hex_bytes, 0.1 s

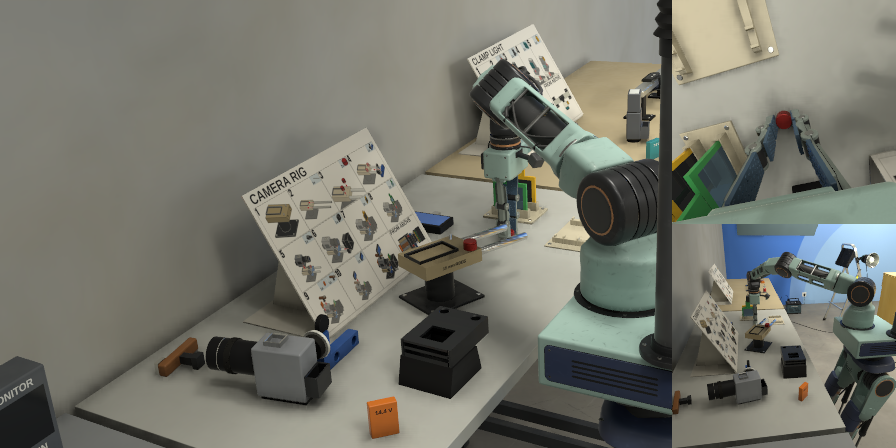R 289 843 1980, 0 100 0, -55 0 -83, 23. Base. Camera 870, -4 38 93, 100 10 0

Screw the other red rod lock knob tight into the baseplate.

7FF7FF767800800800FF8800800800
